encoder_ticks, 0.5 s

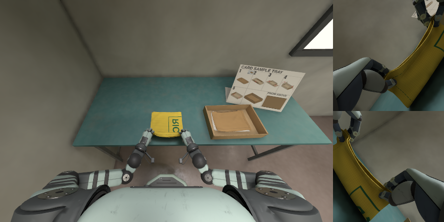R joints 18 43 91 113 -61 17 -156, 418 -91 883, 67 21 -72, 66 27 70, 0, tips 13 29 104, 19 42 106, 3 41 106, -11 38 102. L joints 17 42 91 111 -61 17 -156, 421 91 879, 67 -19 -72, -67 27 -70, 0, tips 13 -35 104, 18 -46 105, 3 -46 105, -10 -41 103. Torso joints 826. Base. Head 0 55. Camera 125 0 1548, 57 0 -82, 0 -100 0
2249,2541,3079,3330,1355,2237,274,0,13,29,104,19,42,106,3,41,106,-11,38,102,2244,2530,3085,3315,1351,2238,268,0,13,-35,104,18,-46,105,3,-46,105,-10,-41,103,826,0,0,2048,2048,2673

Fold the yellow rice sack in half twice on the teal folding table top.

2506,2585,3185,3365,1900,2605,713,0,19,71,76,13,14,88,5,25,97,-11,38,102,2488,2572,3195,3359,1877,2619,687,0,17,-64,86,16,-28,96,4,-36,100,-10,-42,103,827,0,0,2048,2048,2673
